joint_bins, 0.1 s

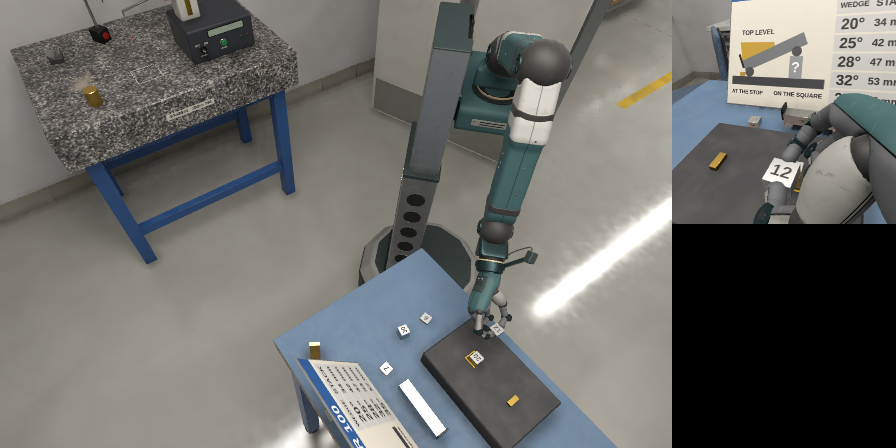R joints 88 56 104 -38 61, 115 -650 120, 54 -49 -68, -68 -74 0, 10, tips 18 29 107, 19 64 108, 6 44 63. Torso joints 793. Base. Camera -156 -1123 1047, -13 60 -79, 98 22 0

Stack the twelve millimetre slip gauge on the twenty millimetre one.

128 128 128 128 128 0 128 128 128 128 128 128 128 128 128 128 128 128 128
